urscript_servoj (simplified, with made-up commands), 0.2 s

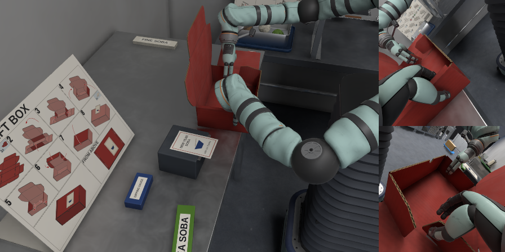R joints 58 32 -39 67 116 -94 -34, 542 -103 848, -5 0 -100, -6 100 0, 27, tips 12 18 105, 17 58 105, 3 58 105. L joints 51 49 -49 96 107 -74 -22, 476 129 841, 2 4 -100, -7 100 4, 6, tips 14 -39 104, 17 -57 104, 3 -57 105. Torso joints 244. Base. Camera 366 947 1556, 22 -71 -67, -96 -29 -1
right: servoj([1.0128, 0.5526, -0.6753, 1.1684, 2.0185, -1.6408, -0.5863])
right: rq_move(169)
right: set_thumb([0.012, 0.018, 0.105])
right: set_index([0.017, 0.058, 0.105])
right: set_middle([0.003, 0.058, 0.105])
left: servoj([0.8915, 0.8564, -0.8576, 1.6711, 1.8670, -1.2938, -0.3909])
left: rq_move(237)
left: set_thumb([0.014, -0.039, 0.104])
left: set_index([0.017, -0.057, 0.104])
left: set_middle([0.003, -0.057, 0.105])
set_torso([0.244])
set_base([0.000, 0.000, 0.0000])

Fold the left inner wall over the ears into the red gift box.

right: servoj([1.0296, 0.5905, -0.6770, 1.2790, 2.0283, -1.6367, -0.4756])
right: rq_move(170)
right: set_thumb([0.012, 0.019, 0.105])
left: servoj([0.8897, 0.8551, -0.8587, 1.6686, 1.8652, -1.2930, -0.3922])
left: rq_move(255)
left: set_thumb([0.015, -0.044, 0.102])
left: set_index([0.017, -0.056, 0.103])
left: set_middle([0.003, -0.052, 0.103])
set_base([0.000, 0.000, 0.0005])
